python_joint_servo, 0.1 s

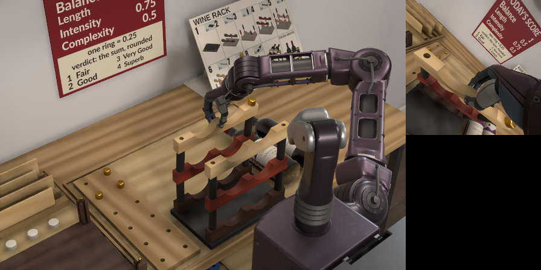R joints 132 50 -125 107 -94 60 -123, 529 -195 272, -3 0 -100, 100 1 -3, 18, tips 13 24 104, 20 55 105, 5 55 105, -8 35 47, -18 35 43. Torso joints 680. Base. Camera -443 645 1209, 62 -50 -61, -64 -77 -1
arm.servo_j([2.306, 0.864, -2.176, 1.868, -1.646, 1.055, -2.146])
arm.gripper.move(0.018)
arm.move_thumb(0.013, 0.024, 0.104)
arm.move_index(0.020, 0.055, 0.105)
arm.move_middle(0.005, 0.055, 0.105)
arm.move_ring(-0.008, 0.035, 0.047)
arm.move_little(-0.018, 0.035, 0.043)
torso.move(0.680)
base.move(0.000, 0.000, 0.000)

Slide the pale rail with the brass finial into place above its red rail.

arm.servo_j([2.297, 0.857, -2.176, 1.858, -1.668, 1.042, -2.140])
arm.gripper.move(0.004)
arm.move_thumb(0.014, 0.035, 0.101)
arm.move_index(0.019, 0.048, 0.104)
arm.move_middle(0.005, 0.050, 0.103)
arm.move_ring(-0.008, 0.035, 0.048)
